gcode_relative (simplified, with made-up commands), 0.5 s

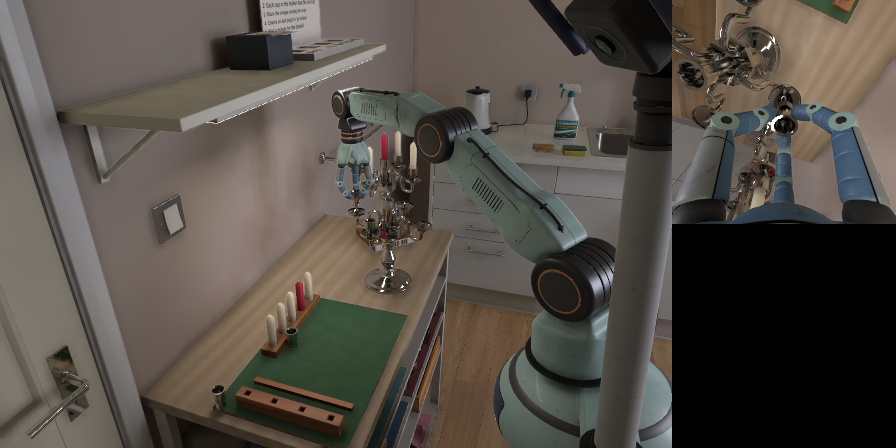R 539 -363 263, -4 1 -100, 98 -18 -5, 22, tips 0 -18 146, 17 10 146, -17 10 146. Base. Camera 82 816 775, 37 -82 -43, -92 -39 -4

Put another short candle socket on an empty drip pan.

G91 G1 X-0.6 Y0.8 Z-10.3 A0.0 B0.0 C0.0 S7.1
